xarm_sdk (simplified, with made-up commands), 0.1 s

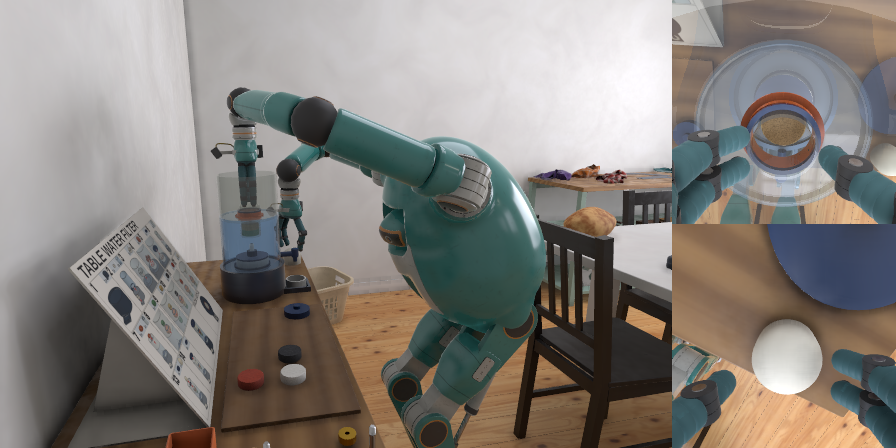R 393 -276 64, 0 0 -100, 53 -85 0, 63, tips 0 -41 146, 12 39 147, -12 39 147. L 519 -56 255, 0 0 -100, 1 -100 0, 46, tips 0 32 146, 12 -31 147, -12 -31 147. Base. Camera 515 1054 438, -19 -95 -23, -98 20 -2
right.set_servo_cartesian([392.9, -276.4, 63.6, -179.8, 0.1, 32.1])
right.set_gripper_position(425)
right.move_thumb(0.0, -40.9, 145.5)
right.move_index(11.5, 39.4, 146.6)
right.move_middle(-11.5, 39.2, 146.6)
left.set_servo_cartesian([518.5, -56.3, 255.0, -179.9, -0.2, 0.4])
left.set_gripper_position(310)
left.move_thumb(0.0, 32.1, 145.8)
left.move_index(11.5, -31.1, 146.7)
left.move_middle(-11.5, -30.8, 146.9)
base.move(0.0, 0.0, 0.0)

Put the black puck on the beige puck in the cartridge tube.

right.set_gripper_position(427)
right.move_thumb(0.0, -40.8, 145.5)
right.move_index(11.5, 39.8, 146.6)
right.move_middle(-11.5, 39.3, 146.6)
left.set_servo_cartesian([518.7, -56.5, 269.0, -180.6, -1.0, 0.4])
left.set_gripper_position(309)
left.move_thumb(0.0, 32.4, 145.8)
left.move_index(11.5, -30.9, 146.7)
left.move_middle(-11.5, -30.1, 146.9)
